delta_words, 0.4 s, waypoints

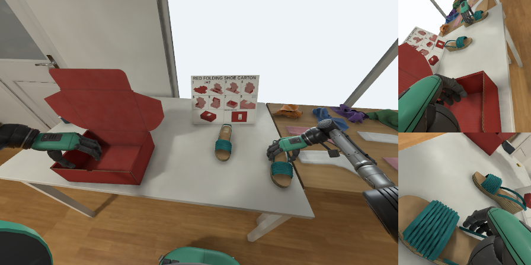R 388 543 385, -1 100 0, -99 -1 17, 80, tips 15 -1 125, 21 94 126, 4 94 125, -12 95 122, -28 95 107. L -407 395 276, 8 100 4, -91 8 -40, 66, tips 14 -6 124, 21 -87 125, 4 -87 125, -13 -88 121, -28 -89 109. Base. Head 7 39. Camera 1358, -1 69 73, 100 1 0

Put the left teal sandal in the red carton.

R down 13 tipaway 0 close 22t500515501i500492500m500495500r500500500l500500500 L right 0 open 1t499500500i500500500m500500500r500500500l500499500 B500500500
